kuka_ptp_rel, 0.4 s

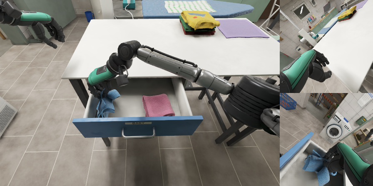R joints 74 12 -74 81 87 -60 -33, 468 147 882, 0 8 -100, -4 100 8, 1, tips 14 41 123, 19 57 125, 3 57 125, -13 51 122, -28 52 109. L joints 85 64 -67 84 93 -54 -9, 630 321 1013, 14 -12 -98, -89 42 -18, 23, tips 15 -28 124, 21 -66 125, 4 -66 125, -13 -66 122, -28 -68 109. Torso joints 235. Base. Head 0 42. Camera 141 0 1282, 65 0 -76, 0 -100 0

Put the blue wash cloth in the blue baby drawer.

R: PTP_REL {A1 -3.46, A2 1.27, A3 0.18, A4 -0.27, A5 0.03, A6 2.78, A7 -3.33}
R: GRIP(0.0)
L: GRIP(22.9)
